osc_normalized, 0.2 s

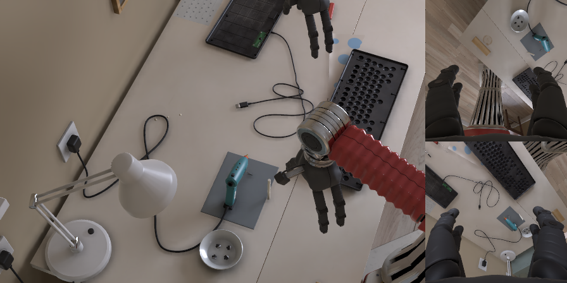R 353 -452 408, 0 0 -100, 0 100 0, 126, tips 18 -74 147, 18 74 147, -18 74 147, -18 -74 147. L 541 -52 409, 0 0 -100, 0 -100 0, 126, tips 18 74 147, 18 -74 147, -18 -74 147, -18 74 147. Camera 937 523 1671, -17 -52 -84, -92 39 -5

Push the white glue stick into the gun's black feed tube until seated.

[0.000, 0.002, -0.002, 0.000, 0.000, 0.000, -1.00, 0.000, 0.000, 0.000, 0.000, 0.000, 0.000, 0.000, 0.000, 0.000, 0.000, 0.000, 0.000, 0.000, 0.002, -0.003, 0.000, 0.000, 0.000, -1.00, 0.000, 0.000, 0.000, 0.000, 0.000, 0.000, 0.000, 0.000, 0.000, 0.000, 0.000, 0.000]
